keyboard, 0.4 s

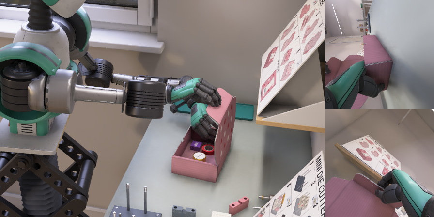R 178 678 1284, 85 48 -20, 47 -88 -10, 0, tips 15 42 123, 20 55 125, 3 54 127, -13 53 122, -28 52 110. L 198 876 1384, 73 61 -32, 37 4 93, 4, tips 15 -37 124, 21 -55 125, 4 -56 125, -13 -57 121, -28 -55 110. Base. Camera 1704, 1 48 88, 100 -2 0

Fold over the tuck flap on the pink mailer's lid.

R> d7 f9 s3 l3 ring 0 1 1 little 0 1 0 L> x4
